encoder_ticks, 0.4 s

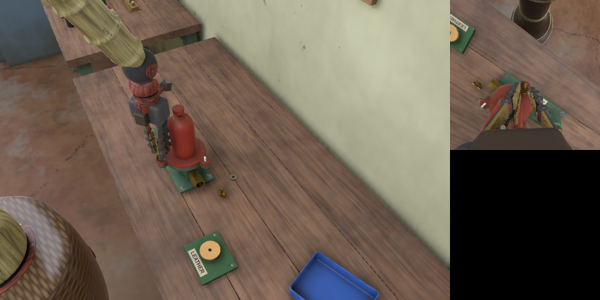R joints -7 10 40 101 0 29 169, 505 57 138, 0 0 -100, -30 95 0, 21. Torso joints 356. Camera 100 -603 902, 49 48 -72, 67 -74 -3
1972,2163,2501,3198,2051,2376,3970,21,356

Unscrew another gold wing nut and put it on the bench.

1972,2179,2512,3192,2052,2354,3973,21,356
